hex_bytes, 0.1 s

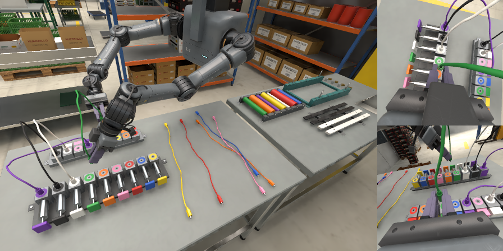R -358 524 632, 43 34 -83, -89 0 -46, 14. L -298 517 403, -51 82 -27, -46 1 89, 14. Base. Camera 678, 5 65 76, 100 -7 0

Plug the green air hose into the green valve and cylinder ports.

79480688F800800800FF88077FE896800800800FFD800800800
